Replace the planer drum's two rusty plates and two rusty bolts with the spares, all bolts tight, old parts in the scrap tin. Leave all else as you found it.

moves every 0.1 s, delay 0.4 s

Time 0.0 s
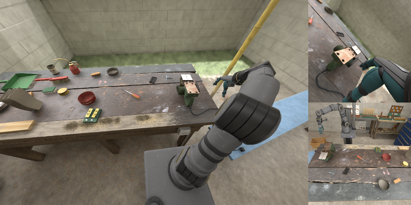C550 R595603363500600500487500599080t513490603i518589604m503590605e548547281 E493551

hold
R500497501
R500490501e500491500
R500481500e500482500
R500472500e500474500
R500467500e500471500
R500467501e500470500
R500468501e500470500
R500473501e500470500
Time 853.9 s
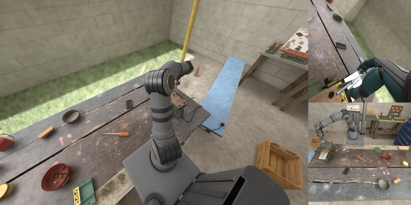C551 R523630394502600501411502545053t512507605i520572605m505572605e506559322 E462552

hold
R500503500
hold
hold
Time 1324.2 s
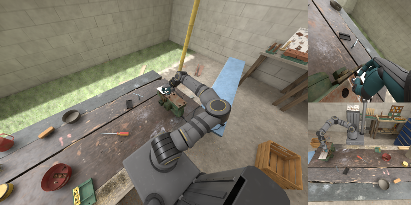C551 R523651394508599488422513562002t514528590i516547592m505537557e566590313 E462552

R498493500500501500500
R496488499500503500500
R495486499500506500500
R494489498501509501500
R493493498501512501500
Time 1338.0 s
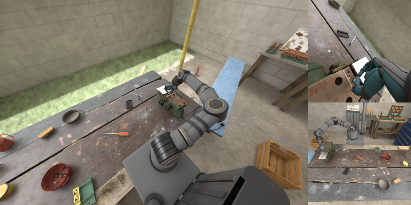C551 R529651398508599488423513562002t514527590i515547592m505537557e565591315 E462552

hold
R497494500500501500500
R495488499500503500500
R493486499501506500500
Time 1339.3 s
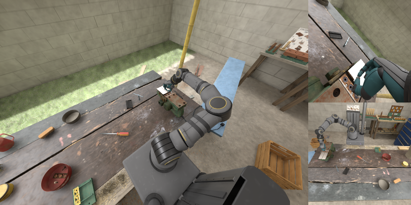C551 R525645398505599489434512574002t514527590i515547592m505537557e564583311 E462552

R486497497502518501500
R486498497502518501500
R486498497502518502500
R486498497502518501500
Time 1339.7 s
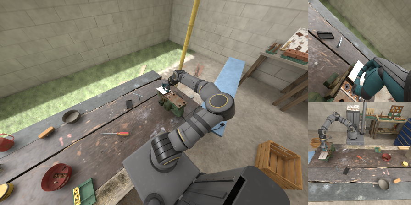C551 R521644397502599490449510586002t514527590i515547592m505537557e561577309 E462552

R484498497502518501500
R481498497502518501500
R478498497502518500500
R476498496503518500500
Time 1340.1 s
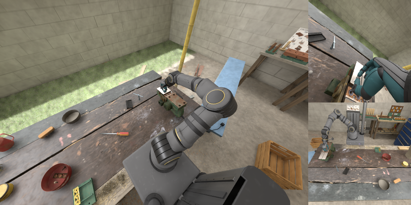C551 R517643396499600492466507594002t514527590i515547592m505537557e556568307 E462552

R474498496503518500500
R474499496503518500500
R474500497503518500500e461486502
R476503497503517500500
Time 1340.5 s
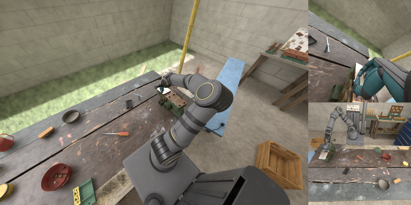C551 R512643395497600494484505599002t514527590i515547592m505537557e545559307 E462552

R477506497503515500500
R477511497502512500500
R477521495502509500500
R476531494
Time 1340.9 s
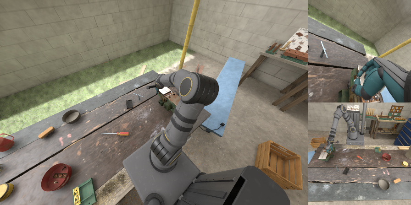C551 R504643393496600498503502600002t514527590i515547592m505537557e531552307 E462552

R477539493
R478543493
R479545493501501500500
R479546493e499526534
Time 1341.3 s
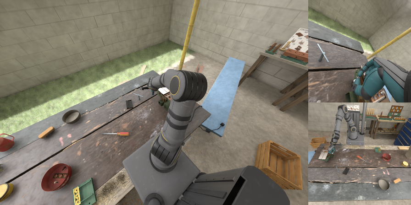C551 R497646392496600501517500599002t514527590i515547592m505537557e524552310 E462552

R479546493501501500500e499529535
R480546493501501500500e499532535
R482544494
R484542495
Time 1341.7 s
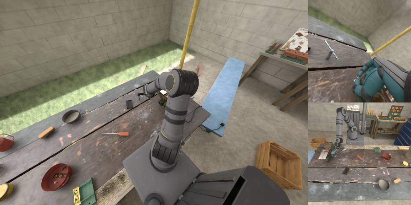C551 R490658390496600501519499598002t514527590i515547592m505537557e522556318 E462552

R489537496
R493530498
R497520498
R499511499
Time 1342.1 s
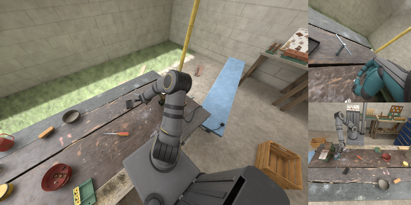C551 R485672388497600502520499598002t514527590i515547592m505537557e521565328 E462552

hold
hold
hold
hold
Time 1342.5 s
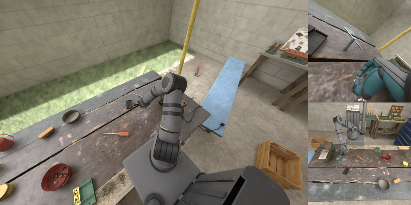C551 R482682387497600502521498598002t514527590i515547592m505537557e520573335 E462552

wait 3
R500502501500500504500
R500504501500500507500
R500505500499500510500
R500505500499500509500
R500505500499500507500
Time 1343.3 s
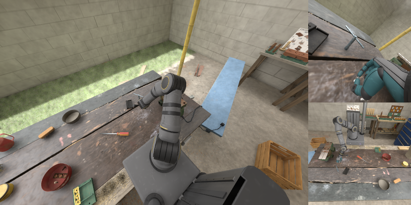C551 R482684387497600503521498598002t514527590i515547592m505537557e520574335 E462552

R500504500
R500503500
hold
hold
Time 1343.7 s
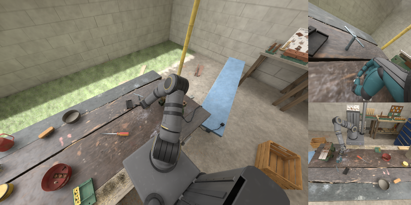C551 R481685387488599502521501598002t514527590i515547592m505537557e523575336 E462552

hold
hold
Rt501502500i500499500
Rt500501500
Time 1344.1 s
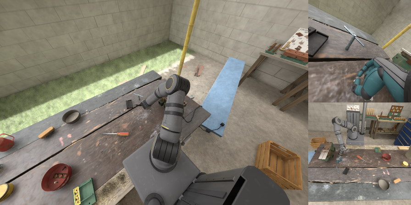C551 R481686387485599502521502598002t514527590i515547592m505537557e525576336 E462552

Rt500499500i500501500
Rt500498500i500502500
Rt500497500i500503500
Rt500497500i500503500
Rt500497500i499506500m500500501
Rt500499500m500500503
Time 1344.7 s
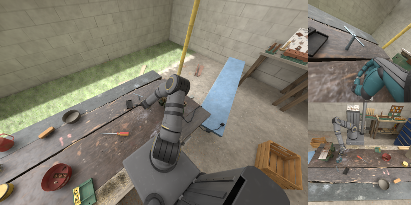C551 R481686387485599502521502598003t515526590i515547592m505537557e525576336 E462552

Rt500501500m500500504
hold
Rm500500502
hold
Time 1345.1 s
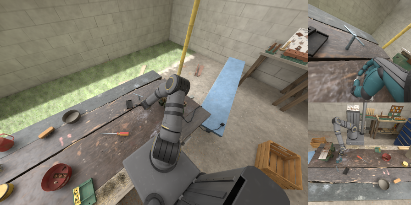C551 R481686387485599501521502598008t515523590i515552592m505537558e525576336 E462552

Rm500500501
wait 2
R502487501
R505474503500501500500
R514459506500503499500
R525450510500505499500
R537441514499506499500
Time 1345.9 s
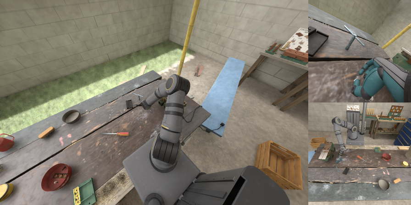C551 R481686387485599502521502598008t515524590i515554592m505537562e525576336 E462552

R546435516499507498500
R552431515498505498500
R555431515497502497500e504468452
R562441516496497495500e518482463
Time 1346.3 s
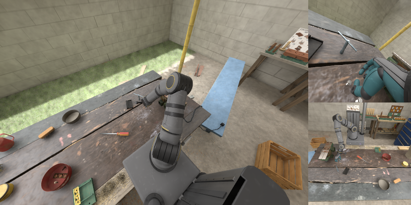C551 R485677388486599502523501597008t515524590i515554592m505537562e525568330 E462552

R569455519494492493500e533497477
R574474521492485490500e545511492
R575488521491480489500e551522501
R566497519492479489500e548526505
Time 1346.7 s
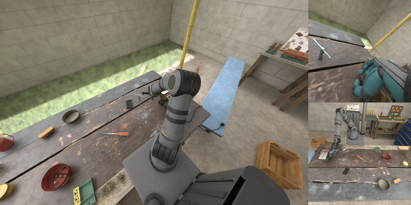C551 R499657393488599501529503596008t515524590i515554592m505537562e525556316 E462552

R553501515494481490500
R534502509496486493500
hold
R507501502
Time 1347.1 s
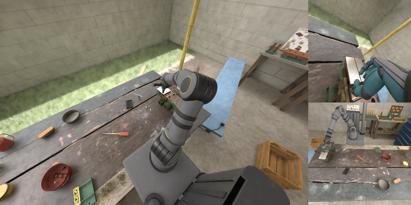C551 R521646399497600493518507598008t515524590i515554592m505537562e536556311 E462552

R502500501
hold
hold
hold
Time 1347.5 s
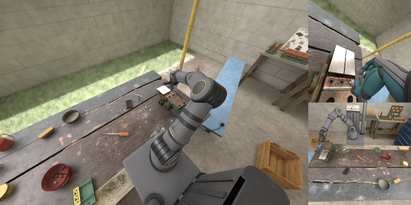C551 R534646402507599488502512599008t515524590i515554592m505537562e545563312 E462552

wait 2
R499502500499497500500
R499505500499493501500
R500508500498489501500
R500510500498486501500
R500510500498487501500
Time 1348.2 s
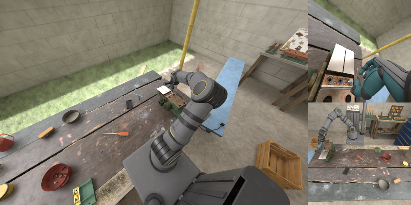C551 R535646403508599488501512599008t515524590i515554592m505537562e546563312 E462552

R500510500498489501500
R500512499499493501500
R500513498
R500511499
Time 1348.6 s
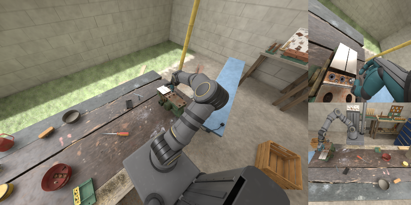C551 R535649402508599487490514599008t515524590i515554592m505537562e549566313 E462552

R500507499
hold
Rt500502500i500497500
Rt500504500i501495500
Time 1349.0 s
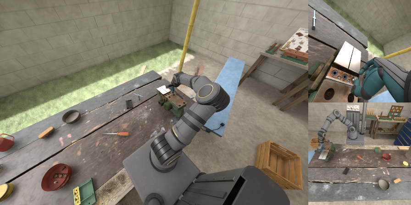C551 R535652402509599487483515597008t515524590i515554592m505537562e552569314 E462552

hold
Rt500503500i501495500
Rt500497500i500495500
Rt500497500i500495500
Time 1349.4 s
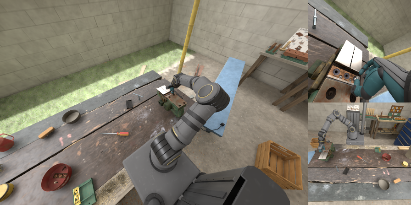C551 R535653402508599487482515597007t515525590i515553592m505537562e552569314 E462552

Rt500498500i500499500
Rt500502499i500499498m500500499
Rm500500498
Rt500503499i500498499m500500497
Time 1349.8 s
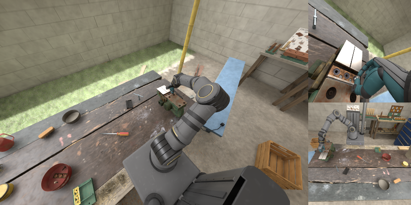C551 R535653402508599487482515597003t515526590i515548592m505537562e552569314 E462552

hold
Rm500500497
hold
hold
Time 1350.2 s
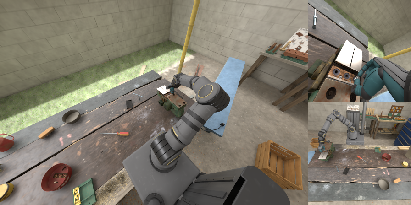C551 R535653402508599487482515597003t515526590i516547591m505537561e552569314 E462552

R499500500499487501500
R499500500498474503500
R499500500497463505500e536546498
R499500500497458507500
R499500500498456507500
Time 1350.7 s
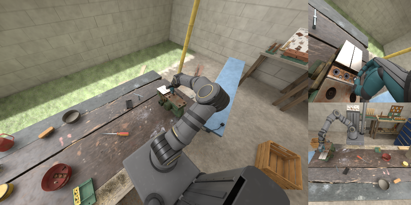C551 R535653402508599487482515597003t515526590i515547592m506537558e552569314 E462552

R499500500498458507500
R498500500499468505500t501503499i501497498m500500499
hold
R499500500
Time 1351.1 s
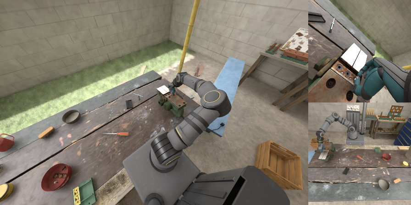C551 R535653402509599487454516587003t514526590i515547592m506537557e560580314 E462552

hold
hold
hold
hold
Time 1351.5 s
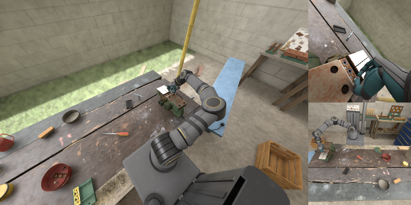C551 R534653402508599488424514564003t515526590i516547591m506537557e564591317 E462552

R499499500
R499497500
R499495501
R499494501
R499493501
R499493501
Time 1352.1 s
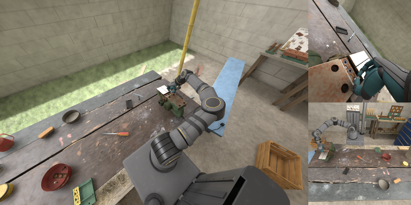C551 R534653402508599488423513562003t515526590i516547591m506537557e564591317 E462552

R499493501
R499494501
R499495501
hold
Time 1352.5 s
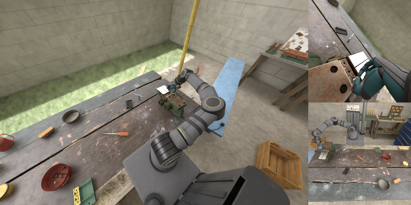C551 R534652402508599488423513562003t515526590i516547591m506537557e564591317 E462552

hold
hold
hold
R497493500500501500500
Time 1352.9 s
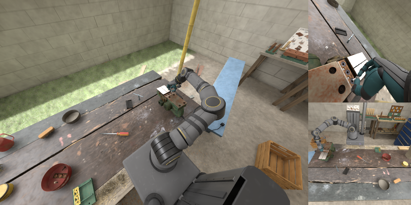C551 R534650402508599488423513562003t515526590i516547591m506537557e563590317 E462552

R495487501500503500500
R492485501500506500500
R490488501501509501500
R487492501501513501500
R485494501502515502500
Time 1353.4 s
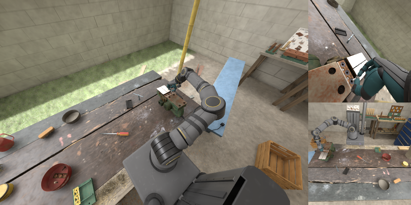C551 R534649402508599488423513563003t515526590i516547591m506537557e563590317 E462552

R484495502502517502500e497485493
R483495502502518502500e495483494
R482496502502519501500e493481495
R481496502502519501500
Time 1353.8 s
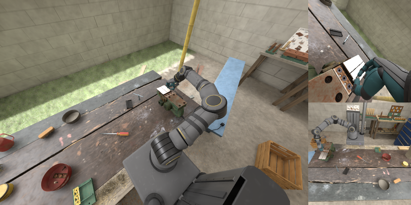C551 R531645403506599488429513570003t515526590i516547591m506537557e562586316 E462552

R480496501502518501500
R479496501502518502500
R477497501502518501500
R474498501502519501500
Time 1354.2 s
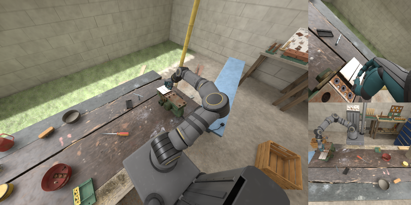C551 R526644403502599489444510582003t515526590i516547591m506537557e561581314 E462552

R472499501503519500500
R470499501503519501500
R470499500503518501500
R469499500503518501500
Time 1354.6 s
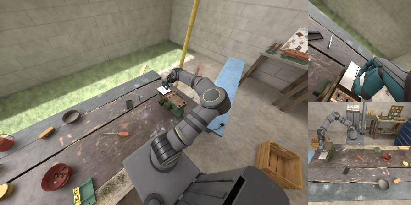C551 R520643403499600491460508591003t515526590i516547591m506537557e557574313 E462552

R464499498503518500500
R458499497503518500500
R455500496503517500500e450482503
R455502495503516500500e455488503
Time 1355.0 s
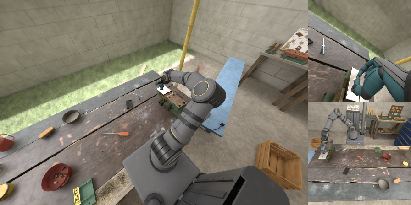C551 R511643403497600494479505598003t515526590i516547591m506537557e547565314 E462552

R457508493503513500500e462494505
R458515491502510500500
R460523489502507500500
R462529487502506500500
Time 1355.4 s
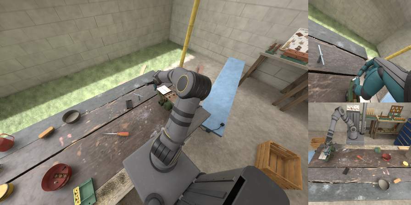C551 R499644403496600497497502600003t515526590i516547591m506537557e532557315 E462552

R465533484
R467534481502504500500
R470536477501501500500
R474536474
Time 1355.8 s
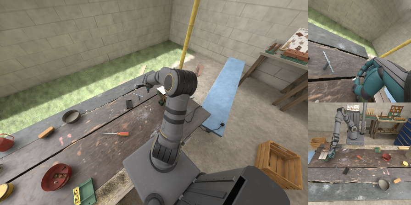C551 R487648400496600500508500600003t515526590i516547591m506537557e521556317 E462552

R478536471500498501500e490511513
R481536468500497500500e493511513
R482535466500496501500
R483535466501496500500
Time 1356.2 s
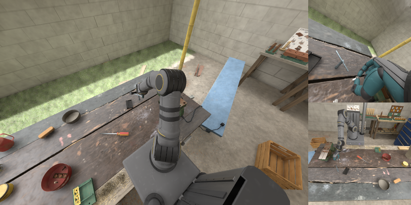C551 R477658394497600502511499599003t515526590i516547591m506537557e514558321 E462552

R485535468500496500500
R487534472
R491532480500498500500
R495528487
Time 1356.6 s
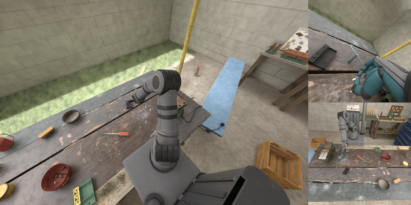C551 R471669384496600501508499600003t515526590i516547591m506537557e511561325 E462552

R497520494
hold
hold
hold
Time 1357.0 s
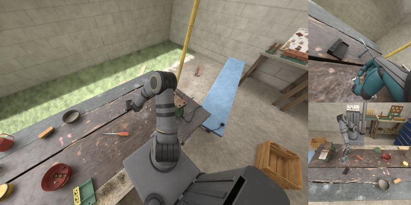C551 R467680376497600502505498600003t515526590i516547591m506537557e509566330 E462552

hold
hold
hold
hold
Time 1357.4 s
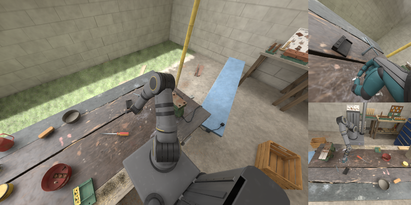C551 R467684375497600502505498600003t515526590i516547591m506537557e508570333 E462552

hold
hold
R501502500499500498500
R501504500499500496500
R501505500498500494500
R501504500
R501504500499500496500
R501504500
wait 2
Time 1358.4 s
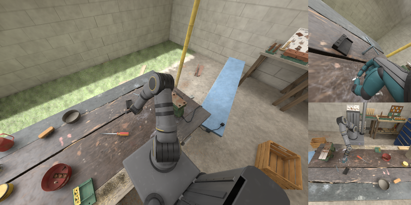C551 R467684375500600501505499600003t515526590i516547591m506537557e507571333 E462552

hold
hold
Ri500498499
Rt500501500i500499500
